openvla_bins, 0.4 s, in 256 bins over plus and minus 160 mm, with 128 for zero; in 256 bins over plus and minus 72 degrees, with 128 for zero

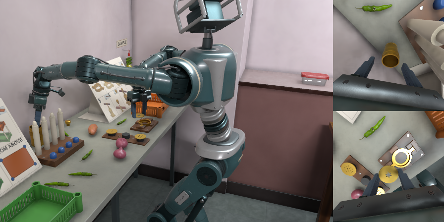R -134 15 1489, -4 93 36, 76 -21 62, 51. L -563 40 1321, -26 93 28, 35 36 -87, 76. Base. Camera 642, 3 -93 -36

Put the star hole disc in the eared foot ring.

143 139 165 128 126 127 94 128 128 128 128 128 128 175 128 128 128
